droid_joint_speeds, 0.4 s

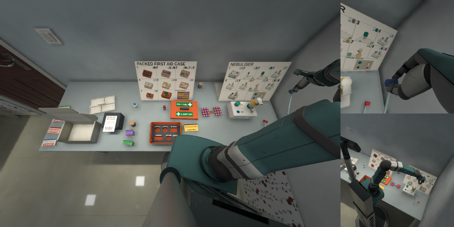R joints 36 13 108 22 -10, 511 -316 343, -5 -9 -99, 88 -47 0, 4, tips 16 34 124, 16 59 125, 7 45 63. Torso joints 694. Base. Camera -3 190 822, 38 12 -92, 29 -96 0

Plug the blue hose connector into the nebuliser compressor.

[-0.03, 0.07, 0.54, -0.61, -0.01, 1.00, 0.000, 0.000, 0.000, 0.000, 0.000, 0.000, 0.000, 0.000, 0.000, 0.000, 0.000, 0.000, 0.000]
